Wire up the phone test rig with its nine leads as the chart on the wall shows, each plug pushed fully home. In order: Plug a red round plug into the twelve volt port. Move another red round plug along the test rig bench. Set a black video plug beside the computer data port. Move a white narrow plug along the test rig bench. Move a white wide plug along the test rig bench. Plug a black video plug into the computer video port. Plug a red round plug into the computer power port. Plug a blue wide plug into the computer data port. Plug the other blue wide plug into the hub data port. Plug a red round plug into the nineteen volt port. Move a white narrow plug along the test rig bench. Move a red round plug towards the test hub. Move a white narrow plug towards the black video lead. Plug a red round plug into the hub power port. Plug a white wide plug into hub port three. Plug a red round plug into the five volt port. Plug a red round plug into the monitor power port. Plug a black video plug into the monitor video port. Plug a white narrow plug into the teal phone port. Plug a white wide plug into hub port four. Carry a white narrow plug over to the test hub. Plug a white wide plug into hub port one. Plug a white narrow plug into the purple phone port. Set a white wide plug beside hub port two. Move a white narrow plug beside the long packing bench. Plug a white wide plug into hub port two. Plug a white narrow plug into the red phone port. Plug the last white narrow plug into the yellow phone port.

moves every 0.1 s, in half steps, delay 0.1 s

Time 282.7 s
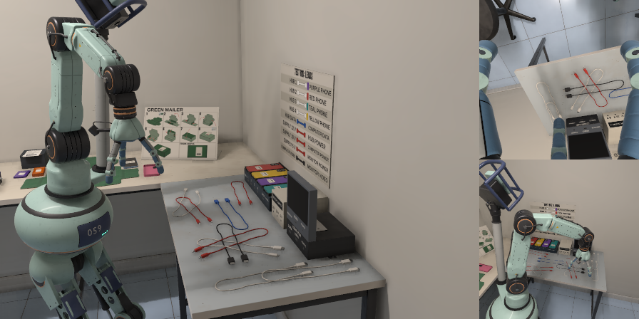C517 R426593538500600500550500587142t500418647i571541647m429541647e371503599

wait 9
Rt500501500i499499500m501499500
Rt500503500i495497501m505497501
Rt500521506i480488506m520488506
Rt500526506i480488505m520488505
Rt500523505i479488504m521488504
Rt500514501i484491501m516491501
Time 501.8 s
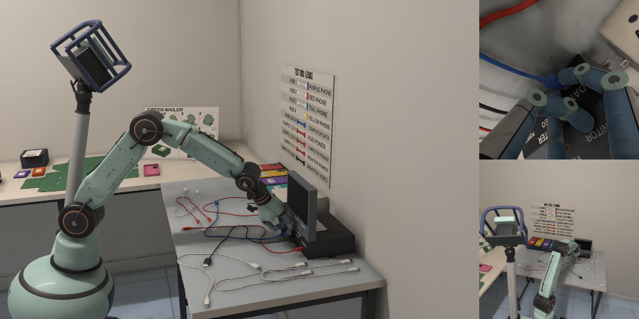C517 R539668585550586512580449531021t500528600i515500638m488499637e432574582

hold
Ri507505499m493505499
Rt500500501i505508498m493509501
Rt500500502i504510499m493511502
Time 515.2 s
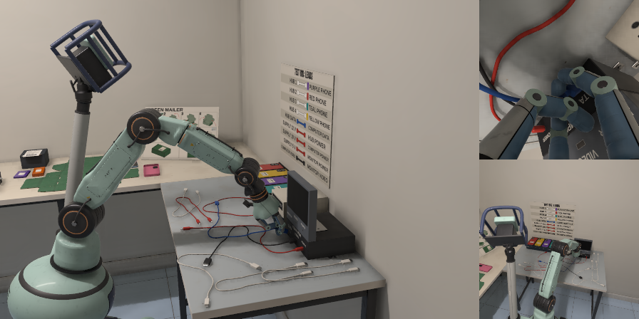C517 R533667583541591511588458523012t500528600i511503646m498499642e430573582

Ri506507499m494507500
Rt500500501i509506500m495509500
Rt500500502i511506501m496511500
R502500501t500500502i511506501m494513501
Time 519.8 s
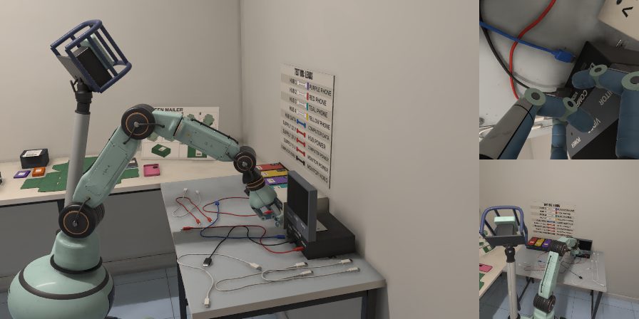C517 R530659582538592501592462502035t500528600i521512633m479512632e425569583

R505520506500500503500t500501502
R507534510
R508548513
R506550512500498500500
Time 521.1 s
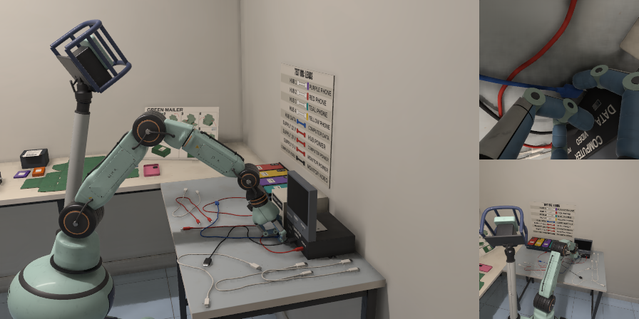C517 R532675585537593501593463503036t500529602i521513632m479513632e433575584

R496498502
R497496500
hold
hold
hold
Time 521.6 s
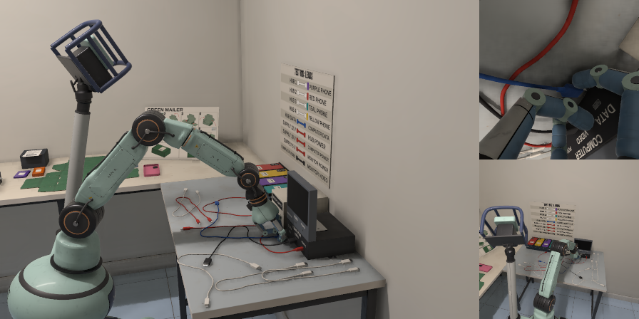C517 R531674585537593501593463503036t500529602i521513632m479512632e432575584

hold
hold
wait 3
Ri493496502m507496502
Ri492495501m508495501
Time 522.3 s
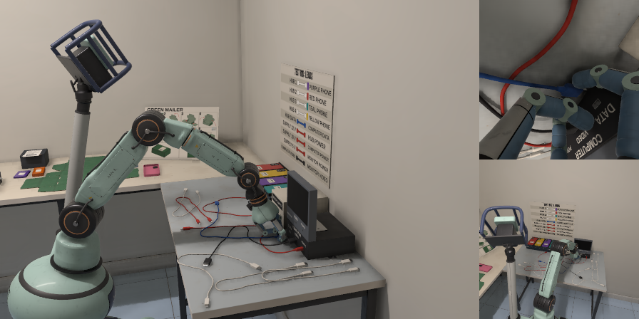C517 R531674585537593501593463503034t500529602i520512633m480512633e432575584

Ri492495500m508495500
Ri491494498m509494498
Ri491494497m509494498
Ri490494496m510495497
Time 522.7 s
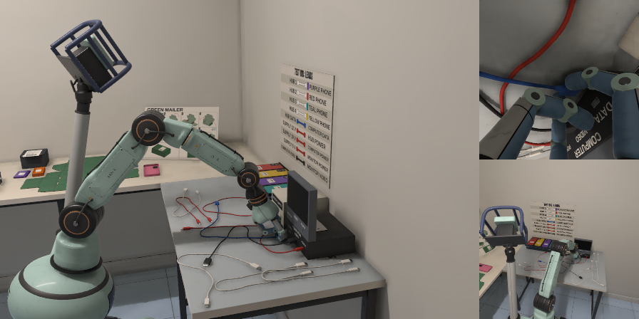C517 R532674585537593501593463503024t500529602i515507635m486507635e432575584

R497504500500500500500t500499499i490496496
R497506500t500499498
hold
hold
R500494500
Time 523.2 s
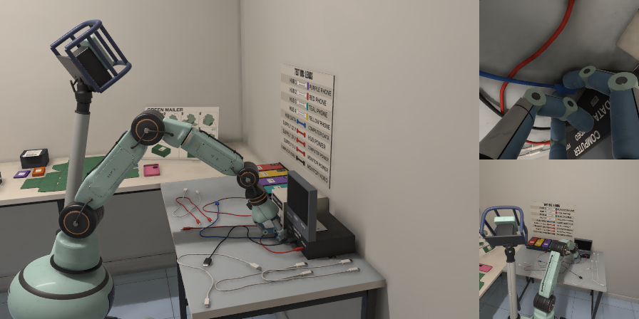C517 R531673585538593501593462503023t500528600i515506635m486506635e432574584

R500482500500500500500t500500501
R500468500t500501502i490499495
R500462500
R500468500
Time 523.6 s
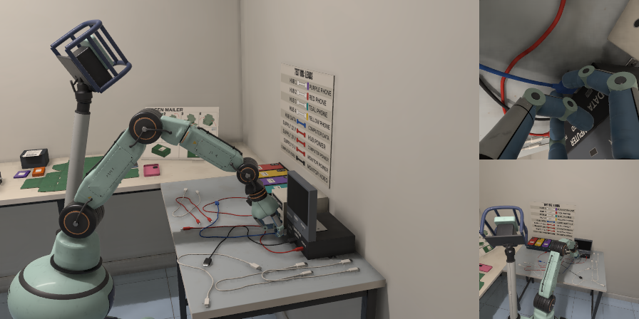C517 R531668585538593501593462503023t500528602i514505636m486504636e429573584

R500478500
R500488500
hold
hold
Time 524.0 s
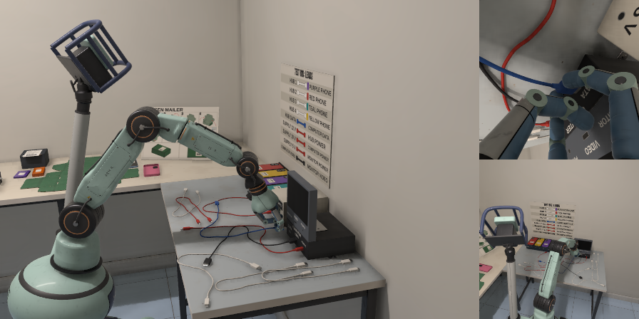C517 R531665585538593501593462503023t500529602i514505636m486504636e428572584

hold
R502488501500496503500
R502476497499492504500
R501468481499486509500
R501468464498482513500
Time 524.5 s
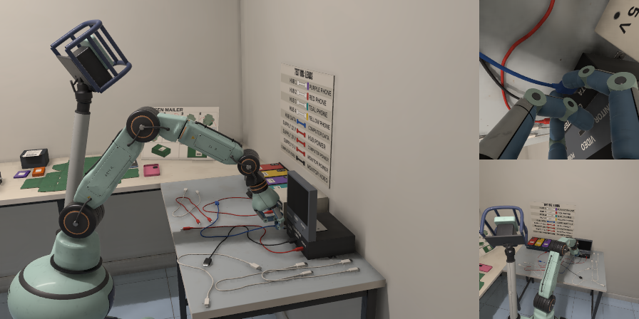C517 R531661585535593502593464506023t500529602i514505636m486504636e429572583

R500484448500478514500
R501504444498478513500
R501510451497484510500
R501508468498492506500
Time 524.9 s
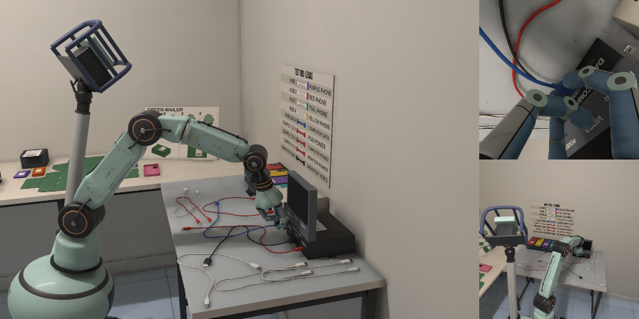C517 R531659574525597506594474521023t500529602i514505636m486504636e433575579

R499504484
hold
hold
hold
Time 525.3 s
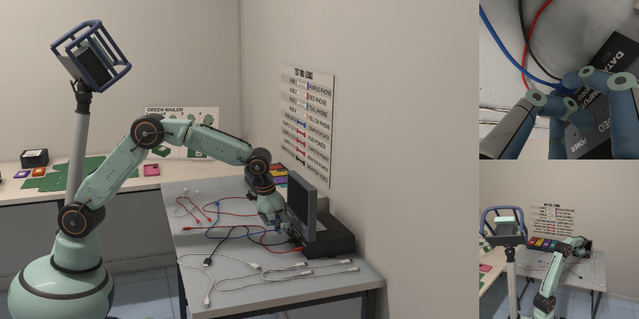C517 R531660571523597506594476524023t500529602i514505636m486504636e433576578

R499504509500498497500
R495510521500496493500
R493518534502494484500
R491522543504492478500
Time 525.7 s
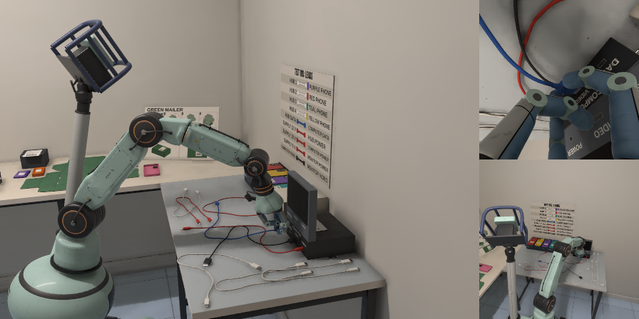C517 R530662575529595507592470526023t500529602i514505636m486504636e431574579

R491526543505492476500
R495528538505492476500
R503526524504494484500
R506520512503498490500
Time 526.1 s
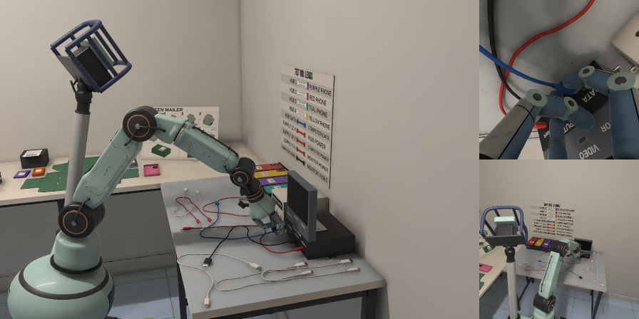C517 R530667583543590511585456530023t500529602i514505636m486504636e427571581

hold
R502502501
hold
hold
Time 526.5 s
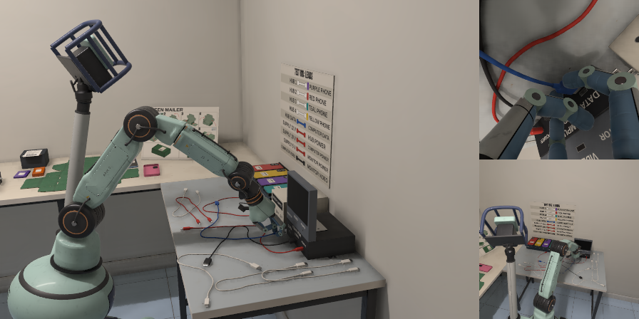C517 R531669584545588512583453530023t500529602i514505636m486504636e427571582

R508502499500498500500
R516502499t500499498
R517502500
R513500502
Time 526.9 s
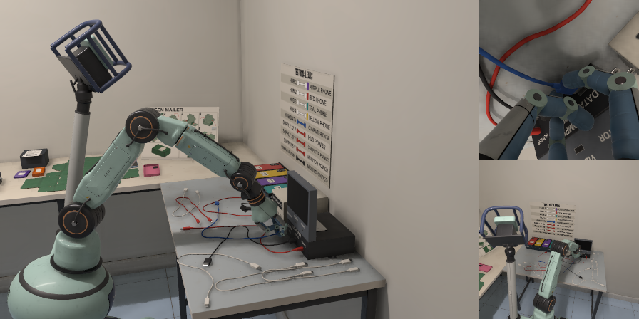C517 R533669584545588513583453530022t500528601i514505636m486504636e429572581

R512500504
R510500503
R508500503
R506500502
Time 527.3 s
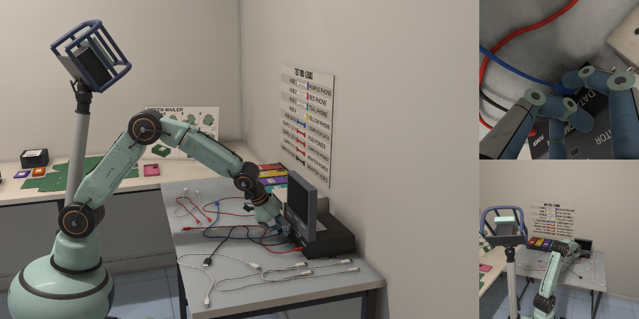C517 R535669584545588513583453530022t500528600i514505635m486503635e431574581

R506500502
R507500500
hold
hold
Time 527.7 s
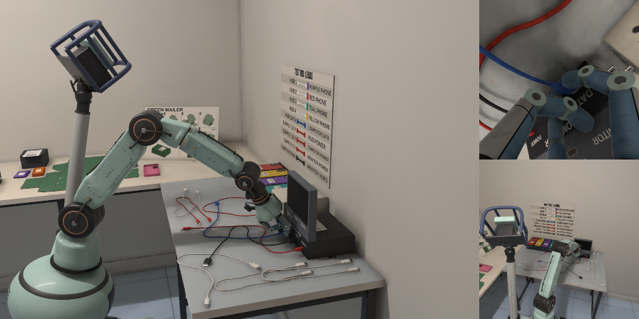C517 R536669584545588513583453530021t500528600i514504635m486501635e431574581

hold
hold
Ri490499501m511500500
Ri489498499m513499497
Rt500500501
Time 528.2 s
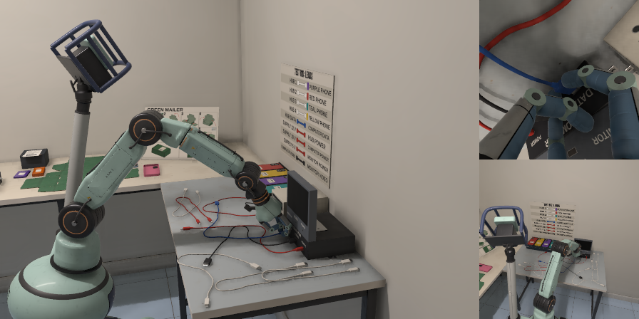C517 R536669584545588513583453530021t500528600i515503637m487501637e431574581

Ri488500495
Rt500501502
hold
hold
